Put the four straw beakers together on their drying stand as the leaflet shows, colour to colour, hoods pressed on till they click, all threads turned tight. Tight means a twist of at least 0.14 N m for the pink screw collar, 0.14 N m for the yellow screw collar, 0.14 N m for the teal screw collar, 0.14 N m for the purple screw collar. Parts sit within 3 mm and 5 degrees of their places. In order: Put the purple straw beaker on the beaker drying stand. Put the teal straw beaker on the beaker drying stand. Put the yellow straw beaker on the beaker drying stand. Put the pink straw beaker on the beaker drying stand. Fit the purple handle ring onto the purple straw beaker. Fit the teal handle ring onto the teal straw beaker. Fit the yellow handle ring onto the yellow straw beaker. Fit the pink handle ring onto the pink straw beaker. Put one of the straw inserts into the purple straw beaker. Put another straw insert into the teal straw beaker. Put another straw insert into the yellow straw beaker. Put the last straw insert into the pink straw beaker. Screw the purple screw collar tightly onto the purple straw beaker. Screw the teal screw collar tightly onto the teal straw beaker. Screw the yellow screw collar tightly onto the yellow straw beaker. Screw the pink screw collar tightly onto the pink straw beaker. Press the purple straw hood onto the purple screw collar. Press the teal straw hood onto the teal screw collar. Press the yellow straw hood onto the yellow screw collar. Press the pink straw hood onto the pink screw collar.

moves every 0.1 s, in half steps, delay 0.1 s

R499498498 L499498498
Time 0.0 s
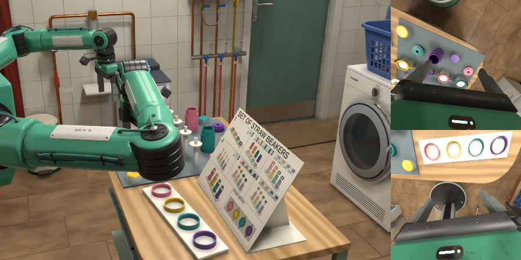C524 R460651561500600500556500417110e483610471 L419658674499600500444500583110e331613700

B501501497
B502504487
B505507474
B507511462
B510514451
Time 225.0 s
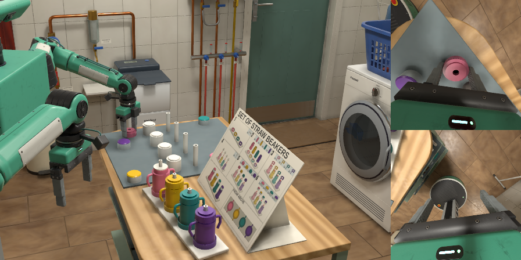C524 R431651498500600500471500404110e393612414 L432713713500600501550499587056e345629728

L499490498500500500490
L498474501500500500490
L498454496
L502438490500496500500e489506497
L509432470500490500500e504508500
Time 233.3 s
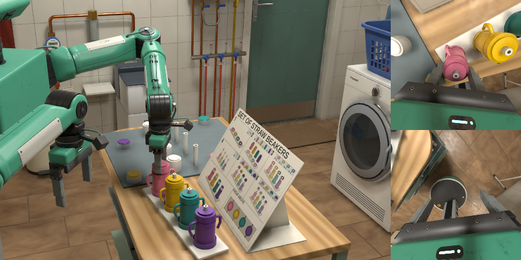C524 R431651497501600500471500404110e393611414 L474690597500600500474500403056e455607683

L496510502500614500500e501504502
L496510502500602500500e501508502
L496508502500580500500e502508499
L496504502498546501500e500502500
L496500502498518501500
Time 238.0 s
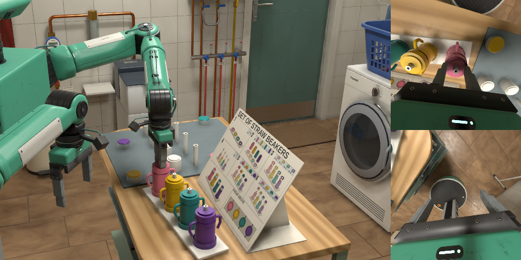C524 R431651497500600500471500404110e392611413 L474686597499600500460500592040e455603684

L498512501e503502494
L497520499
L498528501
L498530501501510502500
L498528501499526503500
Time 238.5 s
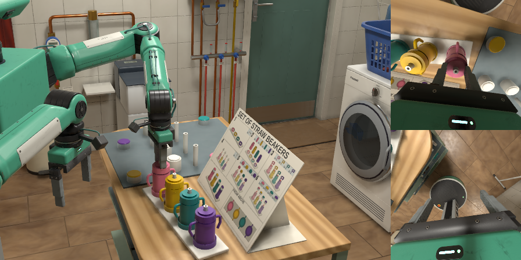C524 R431651497501600500471500404110e393611414 L474687597500600501460500592040e455603683

L498528501498550501500
L497528504498574501500e502510499
L497528504500596500500
L499528503500608500500
L499528503500616500500e504514495
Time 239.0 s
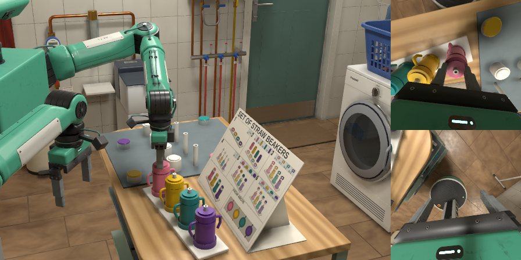C524 R431651497501600500471500404110e393611414 L474687597500600501510499600040e455603683

L499528503500618500500
L499528503500620500500
L499528503502620499500e505514497
L499528503502620499500e505512497
L499528503500618500500e504512495
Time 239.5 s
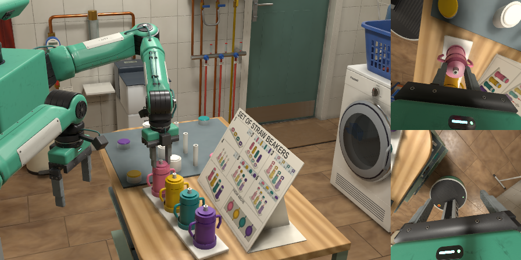C524 R431651497501600500471500404110e393611414 L474687597500600501591500541040e455604683

L501528502500620500500e504514498
L500528500499618498500e504514498
L498528501499618498500e504514498
L498528501499620498500e504516498
L500528500499612498500e504516498
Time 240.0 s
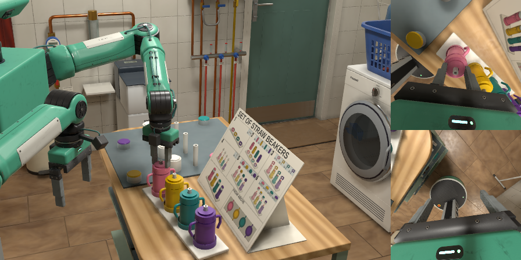C524 R431651497501600500471500404110e393611414 L475687597500600500581500442040e455604683

L500528500499594498500e504514498
L498528501499570498500e503514501
L498528501499546498500e503516501
L498528501497530499500e502514499
L498528501497524499500
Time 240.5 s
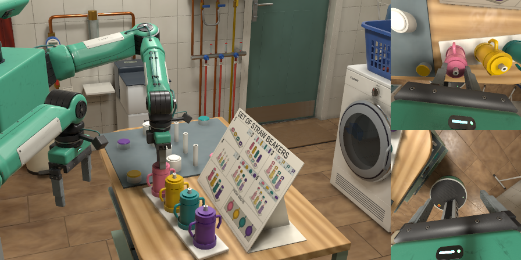C524 R431651497501600500471500404110e393611413 L475688597500600501521500402040e455604683

L498528501497520499500
L498528501499514498500
L498528501497510499500
L498528501497510499500
L498528501497510499500
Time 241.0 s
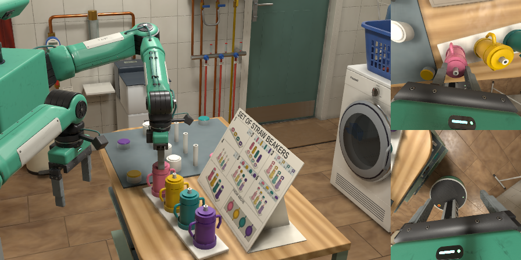C524 R431651497501600500471500404110e393611414 L475688597500600500507500400040e455604683

L498528501497510499500
L498528501497508499500
L498528501497508499500
L498528501497510499500
L498528501497510499500
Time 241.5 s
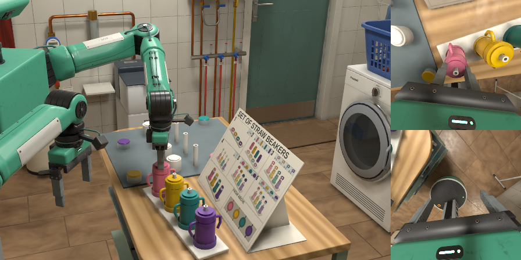C524 R431651497501600500471500404110e393611414 L475688597500600500500500400040e455604683

L498528501498510501500
L501500502500500500500
hold
hold
hold
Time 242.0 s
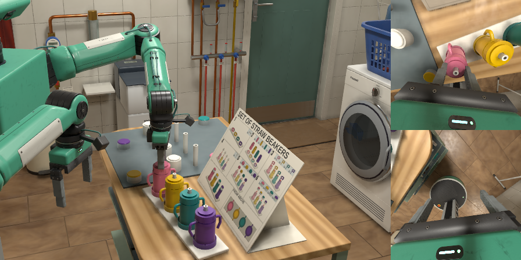C524 R432651497500600500471500404110e393611414 L475688597499600500497500400040e455604683

hold
hold
L498500501500500500530
hold
hold
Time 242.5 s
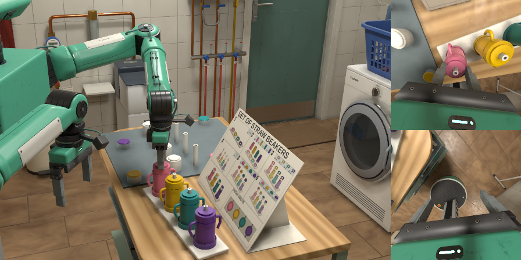C524 R431651497501600500471500404110e393611413 L475688597500600500497500400054e455604683

L498500501
hold
L498488501
L498474501
L492458511
L485452526500498500500
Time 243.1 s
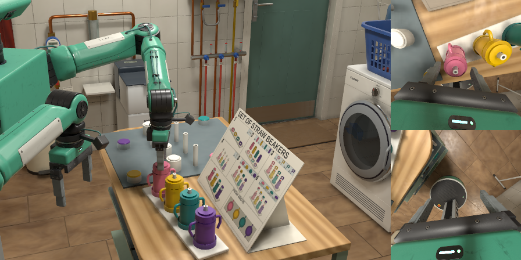C524 R431651497500600500471500404110e393611413 L475684597500600500497500400070e454602684

L472458549499496498500e461478550
L460472574500496500500
L452488589500494500500
L451502594500492500500
L450512597500492500500
